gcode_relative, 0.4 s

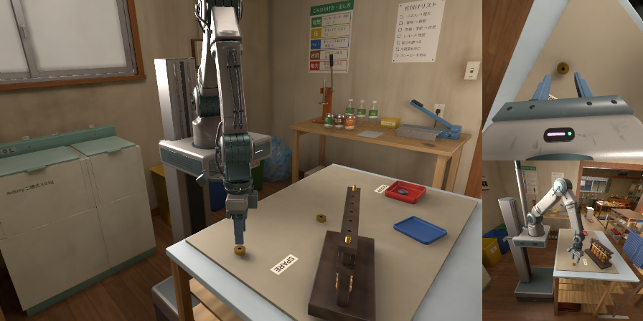R 439 -236 72, 0 0 -100, -64 77 0, 46. Base. Camera 901 -668 489, -68 65 -33, 70 71 -4

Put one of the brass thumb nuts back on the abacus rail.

G91 G1 X-2.3 Y-0.8 Z-12.1 A0.0 B0.0 C0.4 S46.4
